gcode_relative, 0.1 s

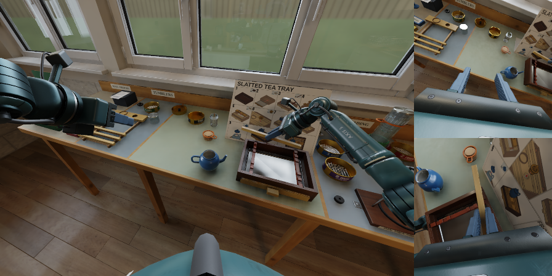R 618 -265 920, 32 51 -80, 85 -53 0, 12. L 445 230 1108, 73 -14 -67, -18 -98 0, 56. Base. Head 0 39. Camera 115 0 1317, 78 0 -63, 0 -100 0

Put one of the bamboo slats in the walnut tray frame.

T1 G91 G1 X-4.9 Y-10.9 Z-5.6 A0.0 B0.0 C3.4 S0.0
